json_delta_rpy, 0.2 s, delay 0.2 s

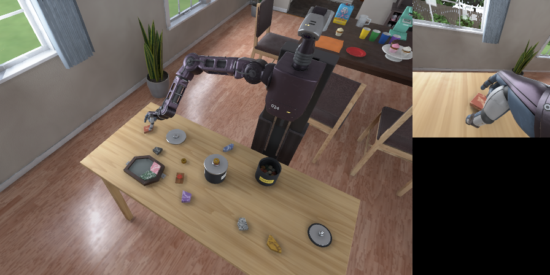R 324 -642 82, 45 -24 -86, -48 -88 0, 40, tips 12 3 105, 13 75 106, 5 36 62, -8 34 55, -18 33 50. Base. Camera 937 104 1049, -56 -33 -76, -53 85 2

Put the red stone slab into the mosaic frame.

{"arm": {"position": {"x": -4.4, "y": -5.4, "z": -6.8}, "rotation": {"roll": -0.3, "pitch": -0.3, "yaw": -0.8}}}
